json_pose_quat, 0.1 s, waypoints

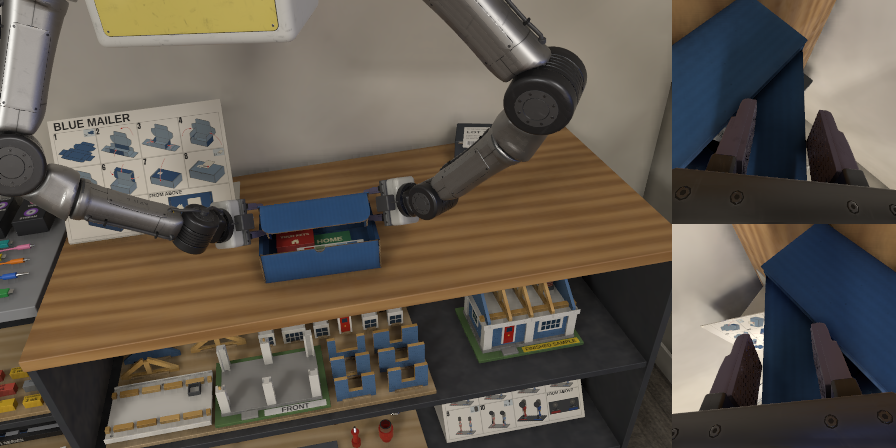R 189 -203 116, 50 74 -45, -52 -15 -84, 45. L 116 48 116, 82 -36 -45, 52 15 84, 45. Base. Camera -866 -370 824, 79 19 -58, 18 -98 -9
{"right": {"position": [0.189, -0.203, 0.116], "rotation": [0.521, -0.756, 0.390, -0.064], "gripper": 0.045}, "left": {"position": [0.116, 0.048, 0.116], "rotation": [0.485, 0.620, 0.582, 0.205], "gripper": 0.045}, "base": [0.000, 0.000, 0.000]}

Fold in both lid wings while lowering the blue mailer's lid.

{"right": {"position": [0.174, -0.236, 0.166], "rotation": [0.416, -0.783, 0.457, -0.069]}, "left": {"rotation": [0.482, 0.620, 0.587, 0.198]}}
